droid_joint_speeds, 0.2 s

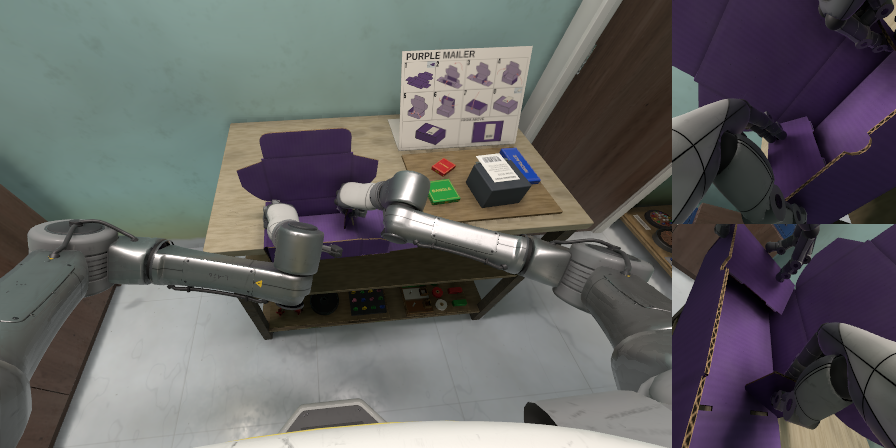R joints 35 42 -58 108 30 -43 4, 630 -89 861, 35 0 -94, 42 89 16, 0, tips 18 45 132, 18 57 135, 7 49 68, -11 47 60. L joints 54 32 -91 117 6 -110 97, 550 93 892, 20 34 -92, -97 -8 -24, 89, tips 11 -7 133, 25 -107 135, 6 -116 137, -13 -76 129. Torso joints 785. Base. Head -5 52. Camera 124 -7 1477, 61 -6 -79, -9 -100 0

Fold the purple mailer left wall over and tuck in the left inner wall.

[0.00, 0.00, 0.00, 0.01, 0.00, -0.01, 0.00, 1.00, 0.000, 0.000, 0.000, 0.000, 0.000, 0.000, 0.000, 0.000, 0.000, 0.000, 0.000, 0.000, -0.03, 0.18, 0.03, 0.16, -0.05, 0.29, 0.13, 0.29, 0.000, 0.000, 0.000, 0.000, 0.000, 0.000, 0.000, 0.000, 0.000, 0.000, 0.000, 0.000, -0.003, 0.000, 0.000, 0.00, 0.00, 0.00]
